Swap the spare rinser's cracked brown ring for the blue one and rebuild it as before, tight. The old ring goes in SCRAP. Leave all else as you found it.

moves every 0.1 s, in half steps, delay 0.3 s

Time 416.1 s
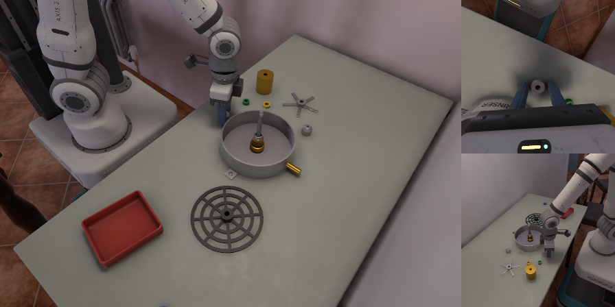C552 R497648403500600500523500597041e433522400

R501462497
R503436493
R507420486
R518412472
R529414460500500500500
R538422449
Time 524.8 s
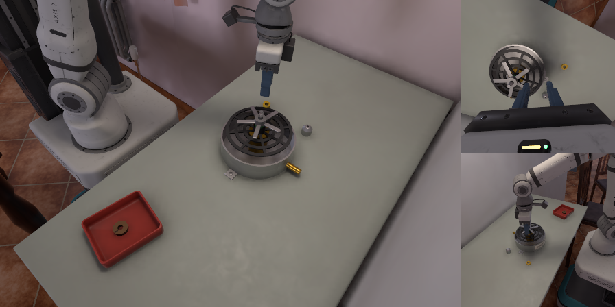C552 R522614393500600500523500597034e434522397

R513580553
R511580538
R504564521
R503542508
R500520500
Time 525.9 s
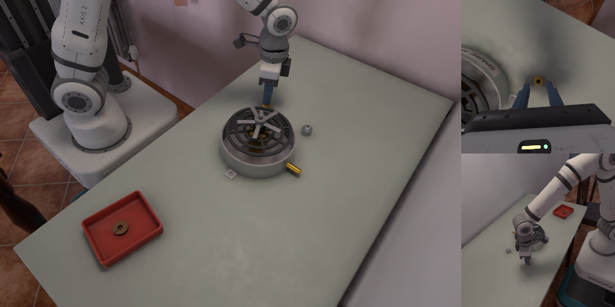C552 R527641414500600500523500597034e451528404

R500530500
R500526500500500500479
R499516498
R500508500
hold
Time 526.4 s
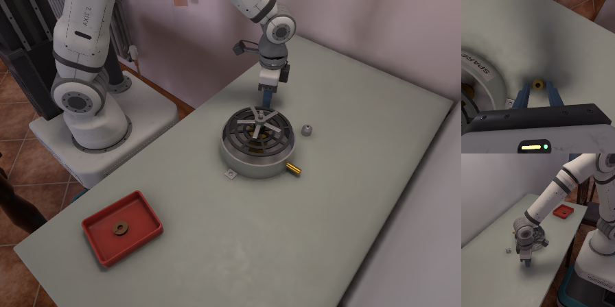C552 R526646414500600500523500597034e454529405

hold
hold
hold
R500482500500500500490
R498458497
R496432486
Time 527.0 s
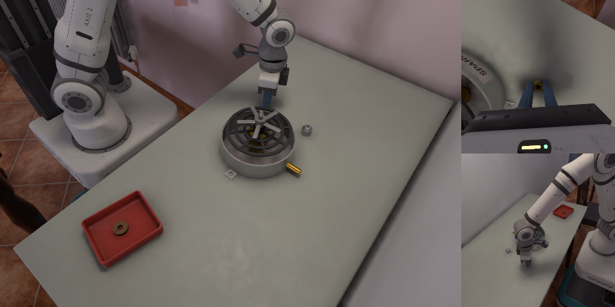C552 R526648414500600500523500597020e455530405

R493416471
R488412453
R485416436
R483424425
R480432418
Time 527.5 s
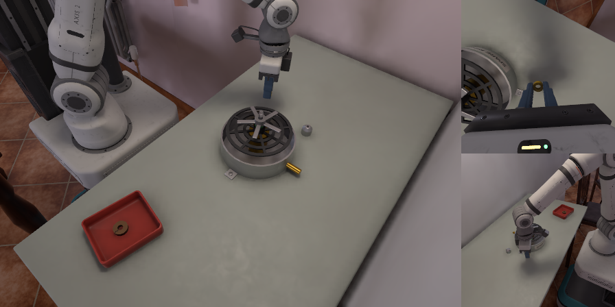C552 R525632409500600500523500597020e447526403

R480442410
R478454407
R480470415
R483486430
R490506456
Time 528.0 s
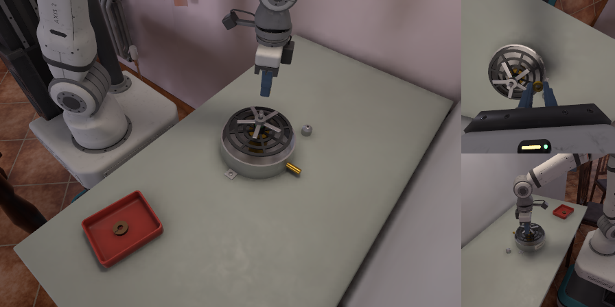C552 R521615390500600500523499597020e434522397

R496520479
R500522493
R500516500
R500512500
R500512500
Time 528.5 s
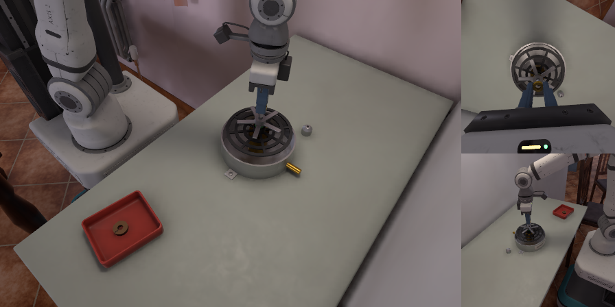C552 R518613374500600500523500597020e432522394

hold
hold
hold
R500508500
R501516502
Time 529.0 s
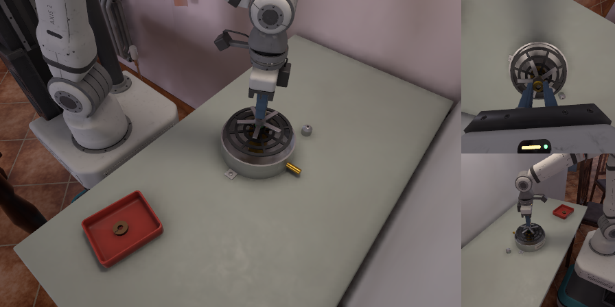C552 R518616374500600500523500597020e434522394

R501518502
R498516501
hold
hold
hold
R500500500500500500515
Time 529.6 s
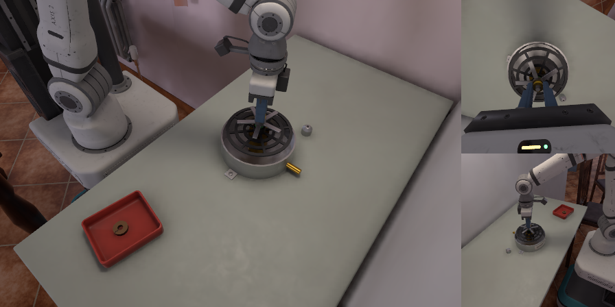C552 R518620374500600500523500597020e435522394

hold
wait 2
R500498500
R500496500
R500482500
R503468501500500500505
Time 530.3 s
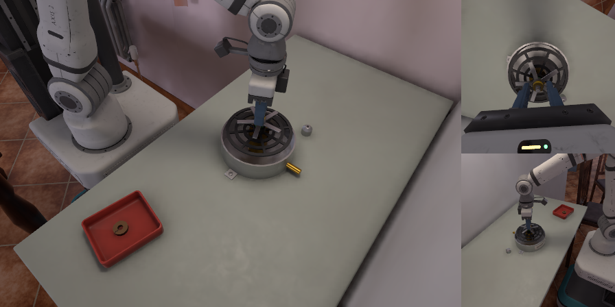C552 R517620374500600500523500597035e435522394

R507462503
R519466507
R544482519
R569500529
R584518534
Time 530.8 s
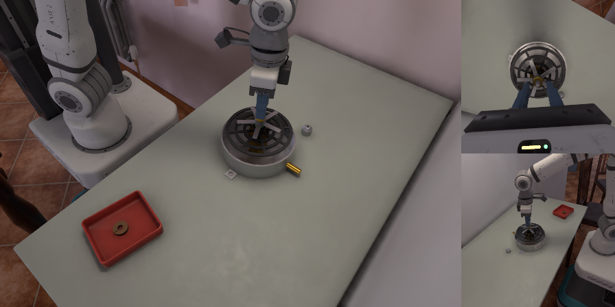C552 R518614374500600500523500597035e433522394

R588534536
R583550536
R576564532
R560572523
R543576518
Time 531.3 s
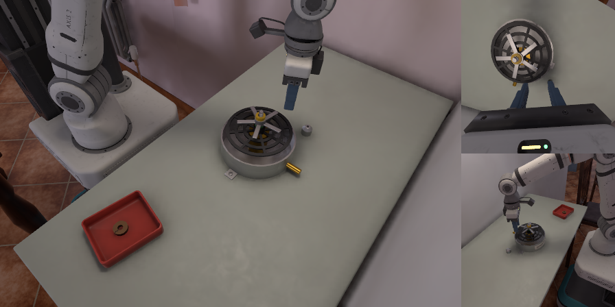C552 R536615382500600500523500597040e449527394

R524564511
R509544503
R500522500
R500506500
hold
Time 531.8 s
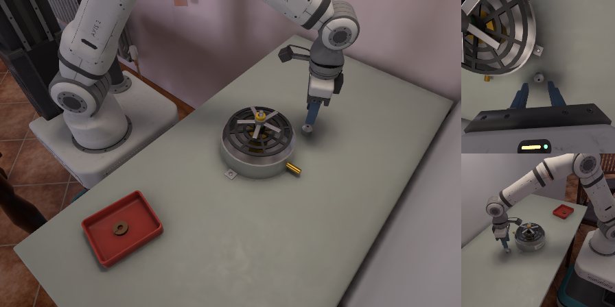C552 R550632388499600500523500597040e466536395

hold
R498520501
R498542501
R500552500
R502544499500500500460
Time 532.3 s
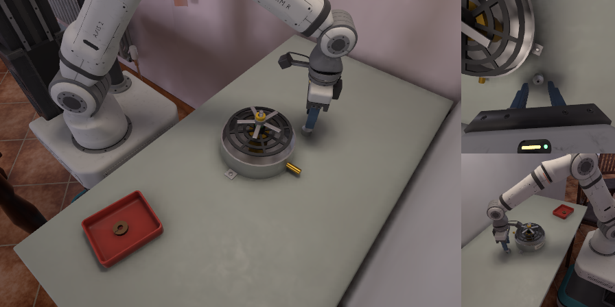C552 R551637388500600500523500597040e467537395

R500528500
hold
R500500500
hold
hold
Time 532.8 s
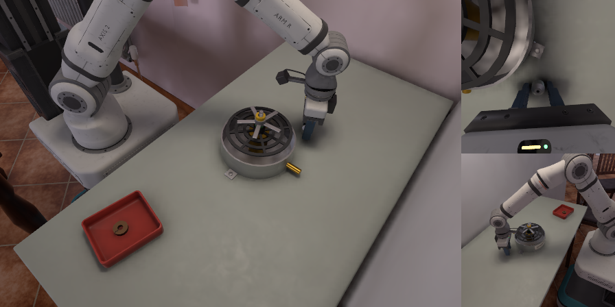C552 R551648388500600500523500597032e472540394

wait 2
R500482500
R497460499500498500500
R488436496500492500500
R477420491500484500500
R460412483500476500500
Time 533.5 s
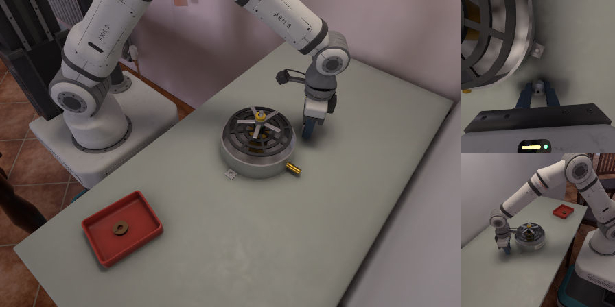C552 R551647388500600500523500597026e471540394

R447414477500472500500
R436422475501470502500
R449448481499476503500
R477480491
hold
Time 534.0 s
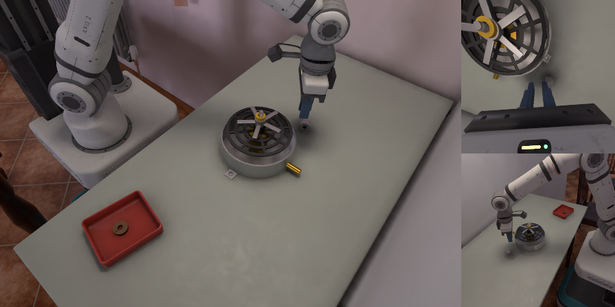C552 R543626385501600500506500600011e457531394

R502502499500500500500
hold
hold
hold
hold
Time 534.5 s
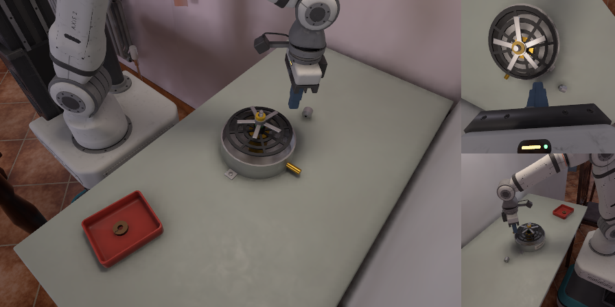C552 R537619382500600500495500600000e450527394

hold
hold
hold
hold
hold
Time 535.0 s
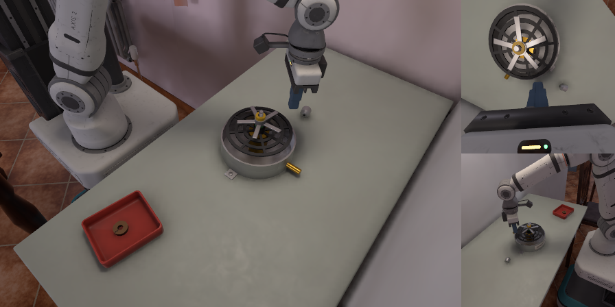C552 R537619382500600500495500600000e450527394

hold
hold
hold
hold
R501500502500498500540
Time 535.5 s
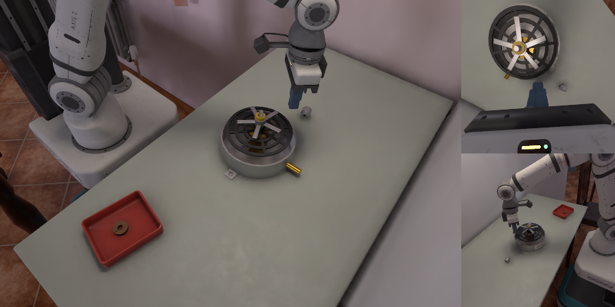C552 R537619382500600500495500600000e450527394

R510500512501490497540
R522500526500480493540
R526502533501470490539
R526504533502466489500
R526506529504466488500
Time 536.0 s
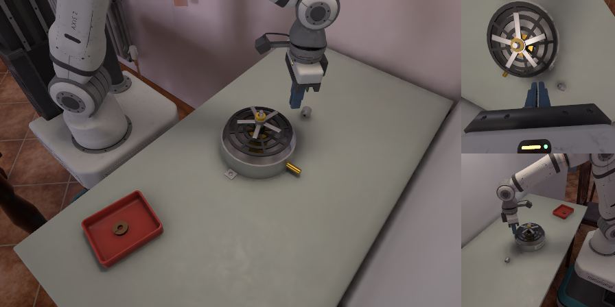C552 R538619383501600500492500600003e450528394

R525510527504466488500
R522512526505464490500
R519512526505464490500
R518514524507464488500
R517516522508464490500
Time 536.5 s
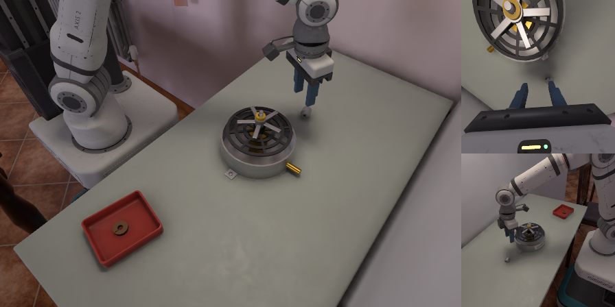C552 R545621391511599504463500593042e452528396

R516518521508466490500
R514520522508466490500
R511524521509464492500
R512526518509464492500
R511530517510466493500
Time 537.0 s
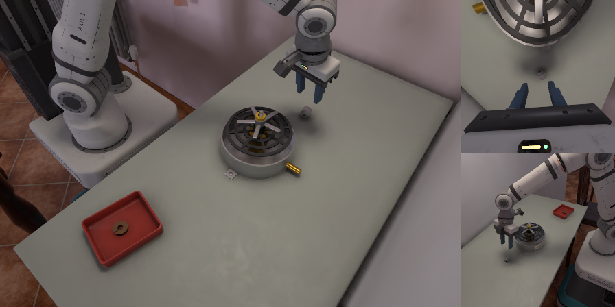C552 R550625398517597516431500573042e455529396

R508534516510466493500
R508536512508470495500
R504532509507476496500
R501520504506486498500
hold
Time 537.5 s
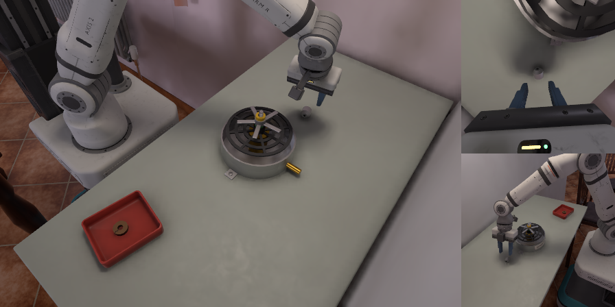C552 R553634403516594531412500547042e461533394

hold
hold
R500518500
R500536500499502498500
R498542501
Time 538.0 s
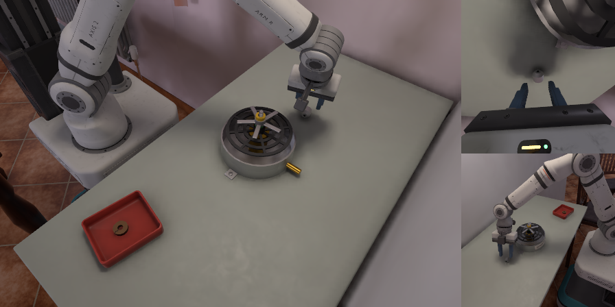C552 R553637404514593535408500539042e465535393

R497536499500502500460
R499524498500502500460
R500512500498500501460
R498502501500500500463
hold
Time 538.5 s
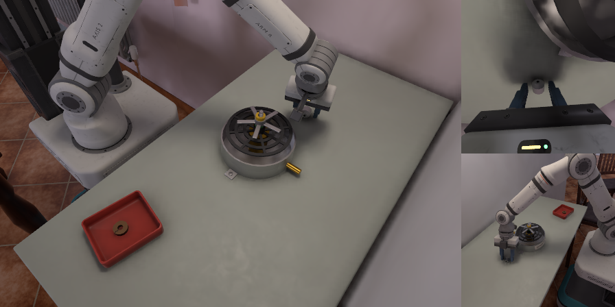C552 R553646404515593534408500540041e468537392

hold
hold
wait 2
R500494500493498504500
R500488500486498507500
R500484500478498510500
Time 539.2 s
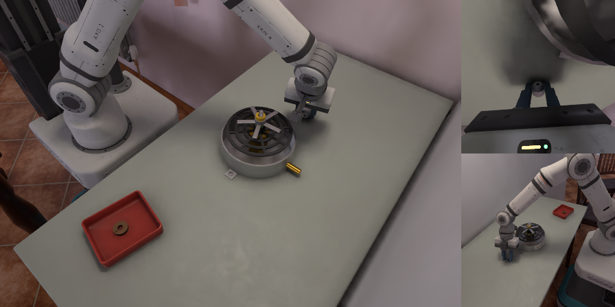C552 R553647404515593534408500540026e468538392

R502486499472496511500
R502488499468494514500
R502490499467496512500
R502488499467496512500
R500490500467496512500
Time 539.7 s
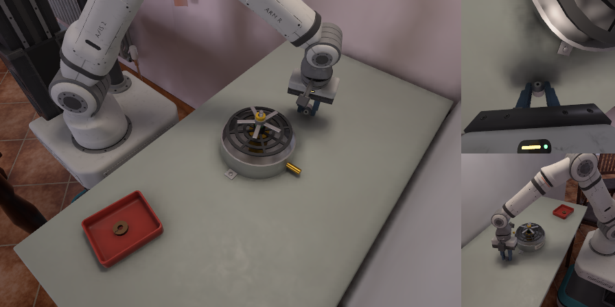C552 R553644404507598517407500537026e469538396

R502494499467496512500
R501494497467494512500
R499494498467494512500
R500496500469496511500
R503496501469496511500
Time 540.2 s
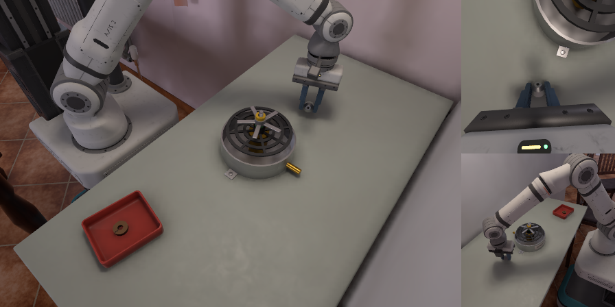C552 R553642404496599489406500534026e473541404

R502498499466496510500
R500500500466496510500
R500500500468496509500
R502504499468494509500
R501504502468494509500
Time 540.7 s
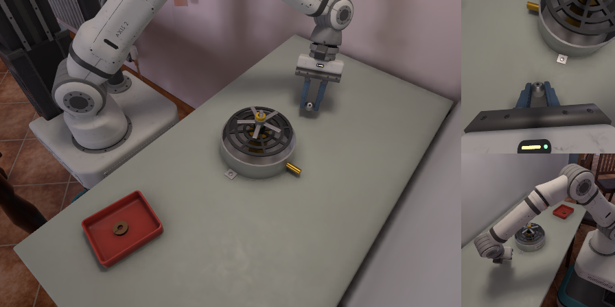C552 R553641403487589456404500529026e478547412

R501504502466496510500
R500506500465496508500
R500508500467496507500
R501508502469496508500
R503508501474496507500
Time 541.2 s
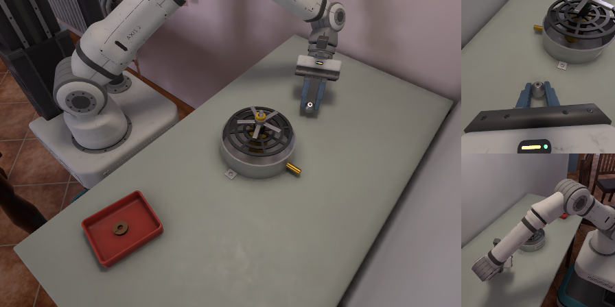C552 R554642403483572433403500525026e485555420

R503510501481496503500
R500506500489498502500
hold
hold
hold
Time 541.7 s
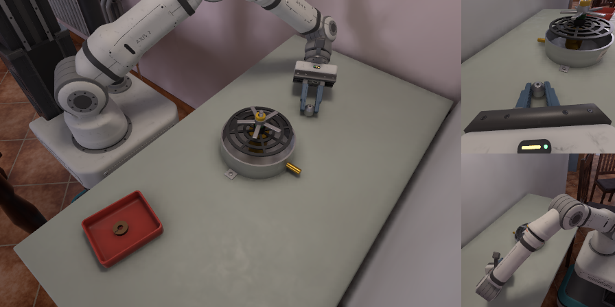C552 R554644403482550415402500521026e490565426

R500502500
R500506500
R500508500
R500510500
R500508500
R500500500
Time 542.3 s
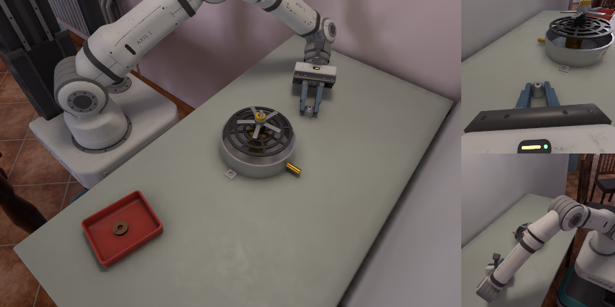C552 R554645403482550415402500521026e491566427

hold
hold
hold
hold
hold
